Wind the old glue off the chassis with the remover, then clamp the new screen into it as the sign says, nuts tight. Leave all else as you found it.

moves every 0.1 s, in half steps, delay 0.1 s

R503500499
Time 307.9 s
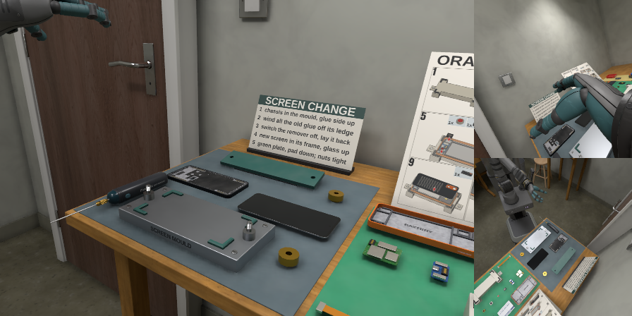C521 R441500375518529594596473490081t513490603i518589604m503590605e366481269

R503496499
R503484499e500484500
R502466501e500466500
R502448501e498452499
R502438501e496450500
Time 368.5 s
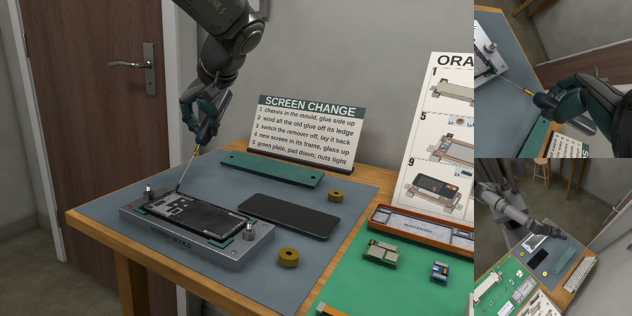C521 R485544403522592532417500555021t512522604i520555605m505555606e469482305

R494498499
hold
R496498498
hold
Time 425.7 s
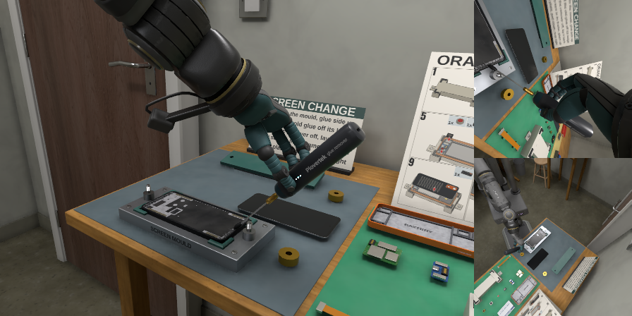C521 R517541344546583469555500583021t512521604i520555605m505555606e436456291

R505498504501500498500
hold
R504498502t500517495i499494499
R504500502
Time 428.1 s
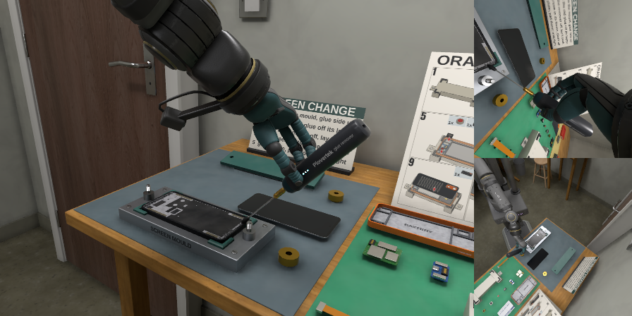C521 R520541348547583469555500583021t512522604i519555605m505555606e439458293

R503498503
R503498503
R505498504
hold
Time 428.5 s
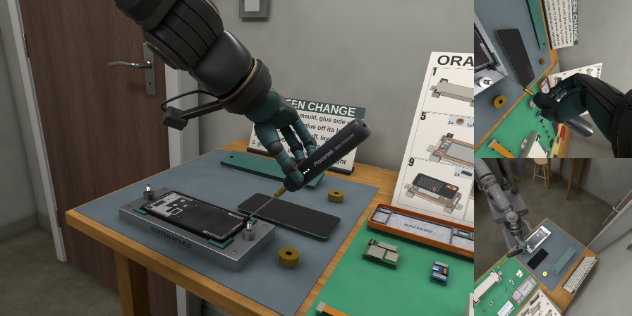C521 R520541349547583469555500584021t512522604i519555605m505555606e440458294

R503500503
R503500503
hold
R506498502
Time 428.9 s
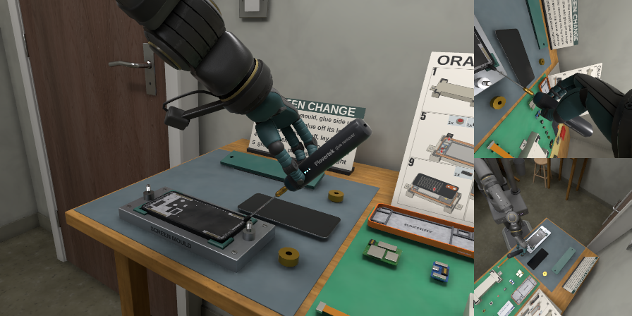C521 R521541350547583469555500584021t512522604i519555605m505555606e440458294

R504498502
R505498504
R501500503498500499500
R502500501
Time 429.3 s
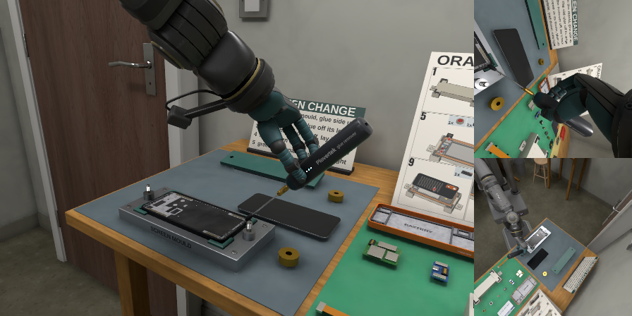C521 R521541350547583469555500583021t512522604i519555605m505555606e441458294

hold
hold
hold
hold
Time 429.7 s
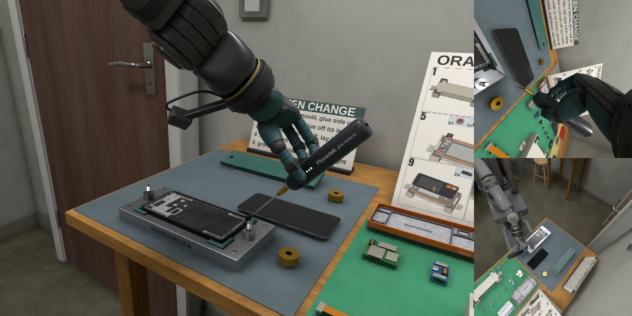C521 R521541350547582469555500583021t512522604i519555605m505555606e441459295

hold
hold
hold
R502498501
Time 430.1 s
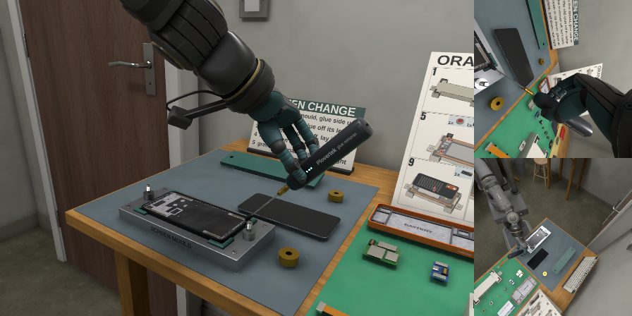C521 R521541350547582469555500584021t512522604i519555605m505555606e441459295

hold
R503498503
hold
R503500503
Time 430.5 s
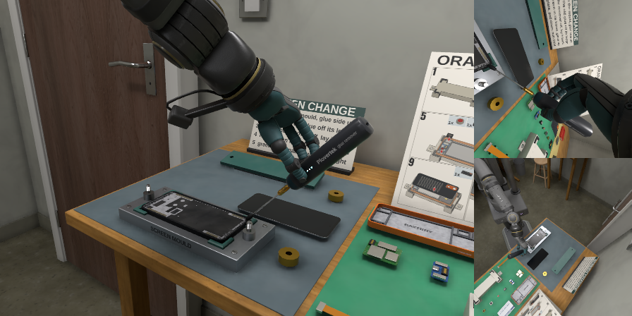C521 R522541351547582469555500583021t512522604i519555605m505555606e441459295

R503500503
hold
R503498503
R501498503
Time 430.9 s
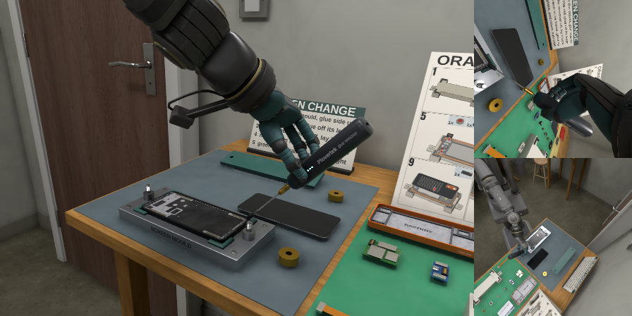C521 R522541351547582469555500583021t512522604i519555605m505555606e441459295

R500498504
hold
hold
hold
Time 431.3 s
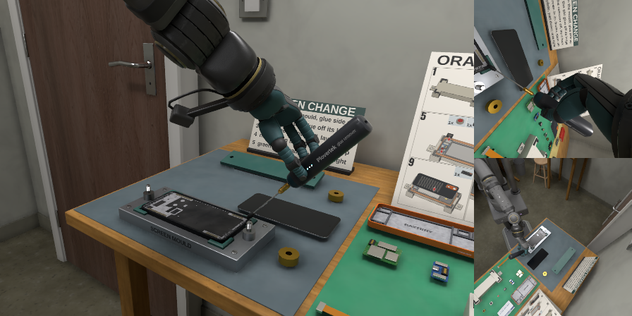C521 R522541352547582469555500584021t512522604i519555605m505555606e442459295

hold
hold
hold
R497494503
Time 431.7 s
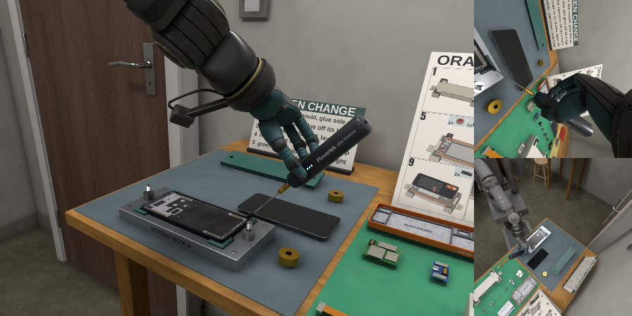C521 R522541352547582469555500584021t512522604i519555605m505555606e442459295

R491488505
R491480507
R497476503
R506472502
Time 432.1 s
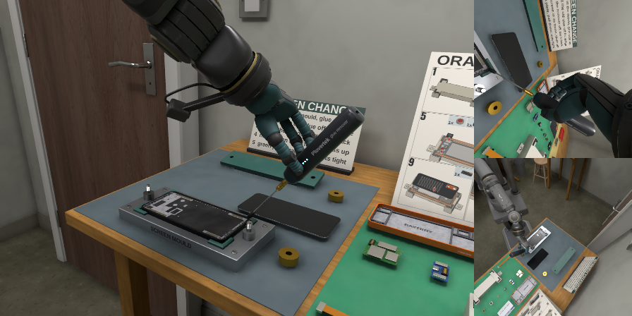C521 R521539353547582469555500583021t512522604i519555605m505555606e441459295

R514470502
R526474505
R533482505
R526490505
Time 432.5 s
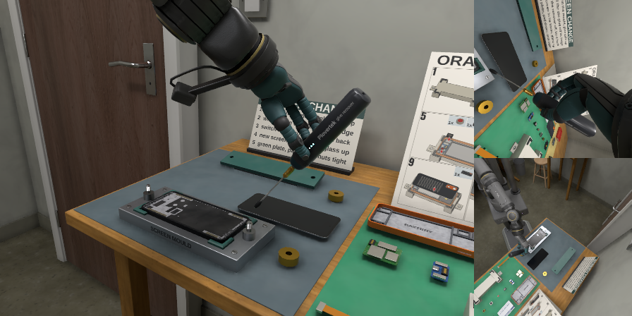C521 R522535353547582469555500584021t512522604i519555605m505555606e440458294

hold
hold
hold
hold
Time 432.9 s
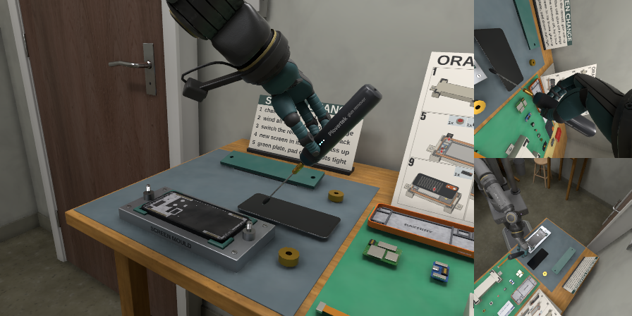C521 R526534354547582469555500583021t512522604i519555605m505555606e442459295

hold
hold
hold
hold
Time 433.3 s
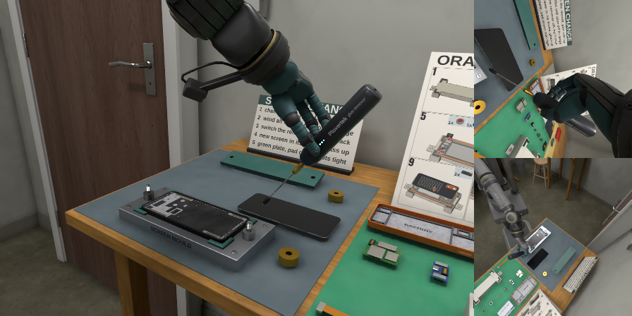C521 R526534354547582469555500583021t512522604i519555605m505555606e442459295

hold
hold
R474500504t500516495i500492498
R443502510
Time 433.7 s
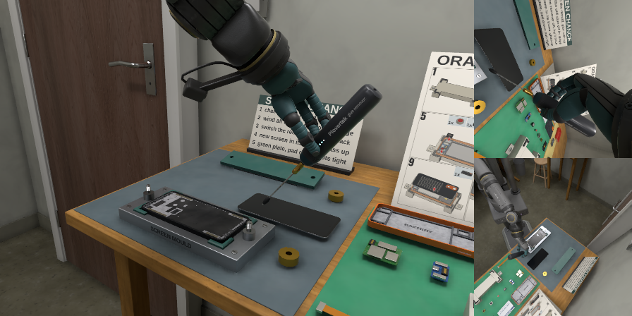C521 R526534354547582469555500583021t512522604i519555605m505555606e442459295

R407502519
R386502523
R373504526
R370504524
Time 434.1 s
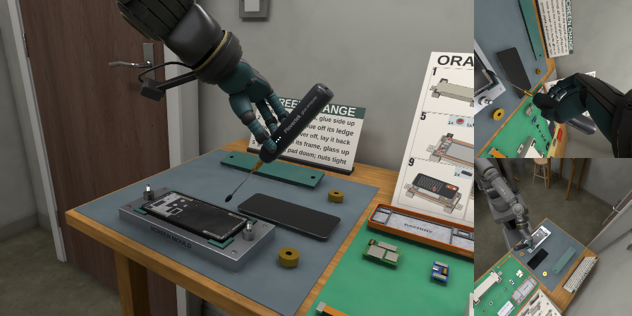C521 R510534357548582469555500584021t511522604i521555605m506555606e436457293

R373504526
R381504523
R397504521
R415504516t502517495m499491496
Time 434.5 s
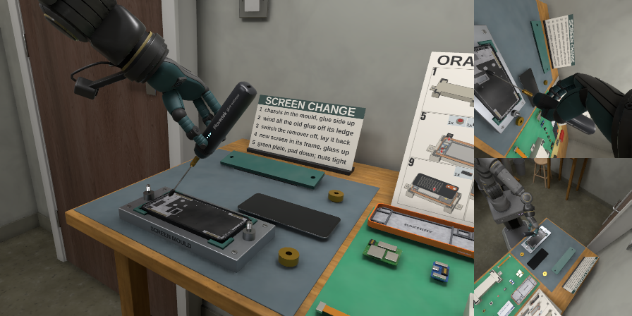C521 R488535362548582469555500584021t511522604i521555605m506555606e429455291

R438506512
R459510509
R479510504
hold
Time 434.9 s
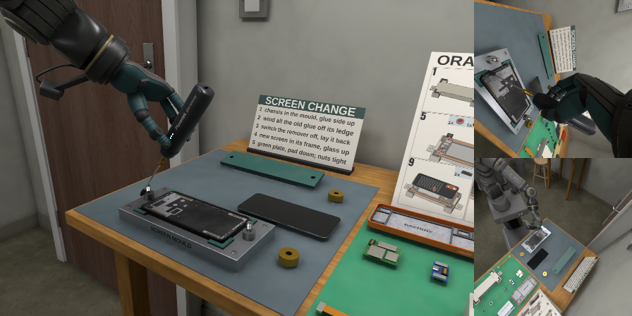C521 R477537365548582469555500583021t512522604i521555605m505555606e426455291

R506504496
R515506491
R520510489
R520510489
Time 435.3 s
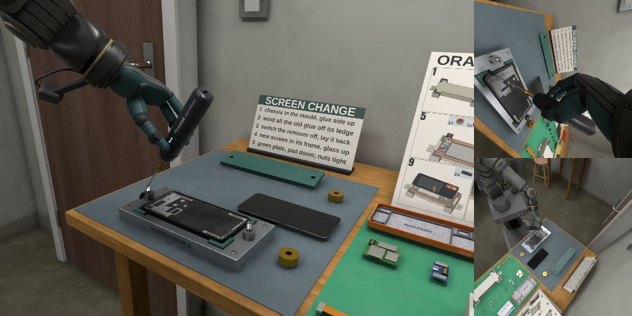C521 R477538364547582469555500584021t512522604i521555605m505555606e427455291

R518512488
R518512488t503517495i498493497m500491496
R516512489
R515510491
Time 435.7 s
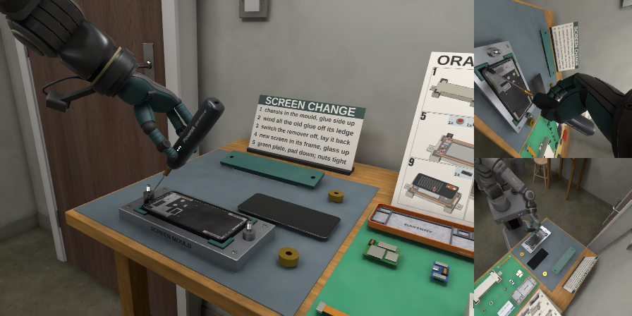C521 R480540362547582469555500583021t512522604i520555605m505555605e427455291

hold
R506504496
hold
hold
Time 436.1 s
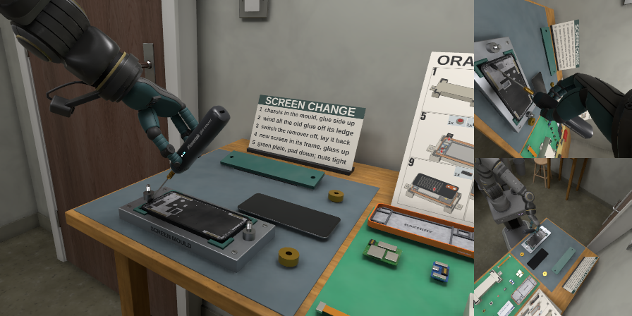C521 R482541361547582469555500583021t513522604i519555605m505555605e428455292

hold
hold
hold
R501498498
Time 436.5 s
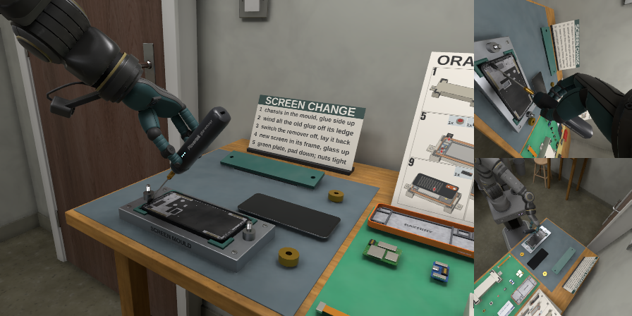C521 R482541361547582469555500583021t513522604i519555605m505555605e428455292

R500498496
R499498493
R499498493
R498498495
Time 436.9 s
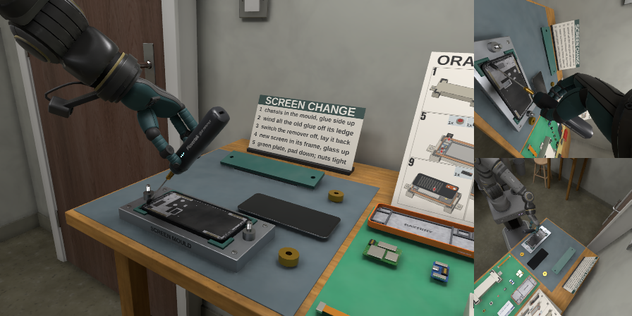C521 R481541361547582469555500584021t513522604i519555605m505555605e427455291

R498498495t500517495
hold
R500500496
hold
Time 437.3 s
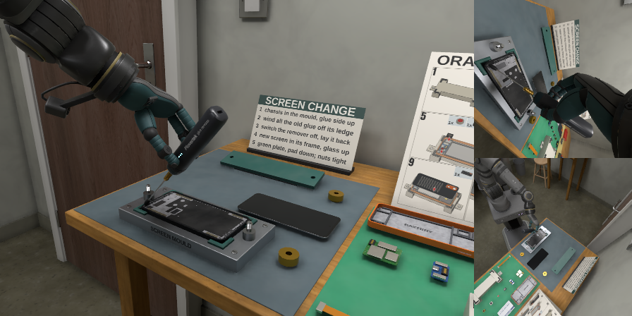C521 R481541360547582469555500584021t512522604i519555605m505555605e427455291

hold
hold
hold
R502498501
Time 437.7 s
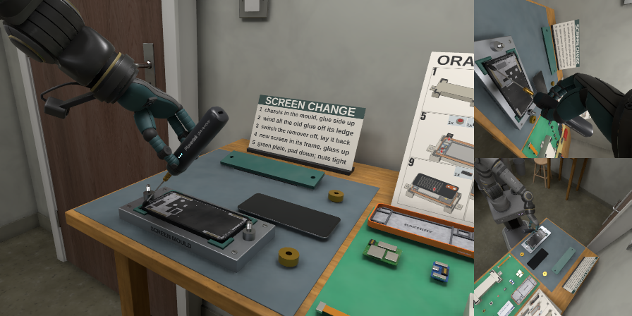C521 R481541360547582469555500584021t512522604i519555605m505555605e427455290

hold
R503498503
R505500504
hold
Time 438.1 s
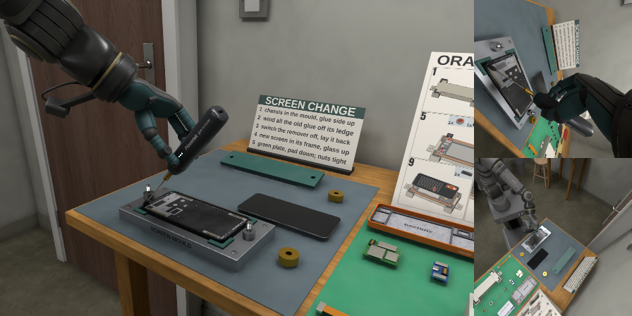C521 R481541360547582469555500583021t512522604i519555605m505555605e427455291

R506500502
R504498502
R505498504
hold
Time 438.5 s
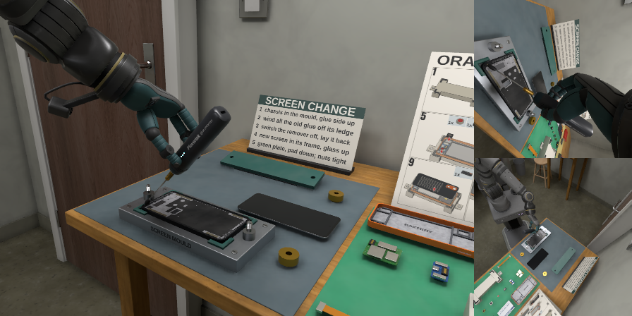C521 R481541361547582469555500583021t512522604i519555605m505555605e427455291

R503500503
R504500502
R503498503
R505498504
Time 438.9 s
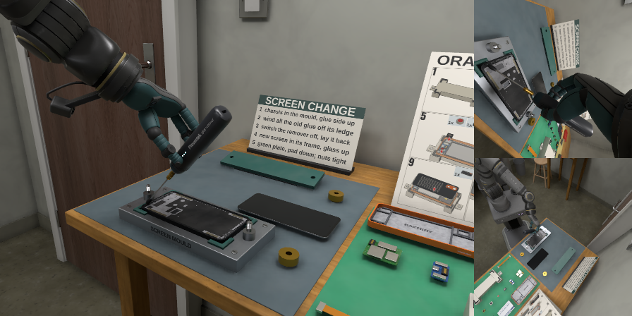C521 R482541361547582469555500584021t512522604i519555605m505555605e428455292

hold
R506500502
R506500502
R505498504
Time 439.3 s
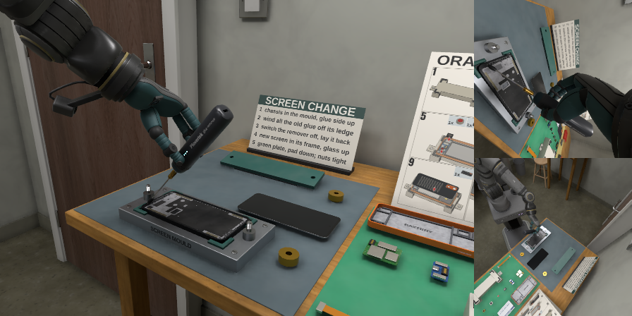C521 R482541362547582469555500584021t512522604i519555605m505555605e428455292

R503498503
R503498503
R504500502
R506500502
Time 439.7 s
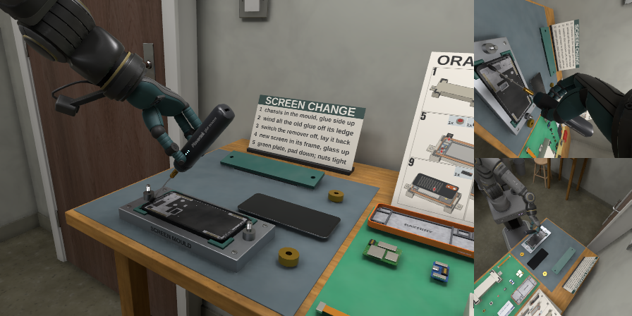C521 R483541363547582469555500583021t512522604i519555605m505555605e429456293

R506500502
R503498503
R503498503
R503498503
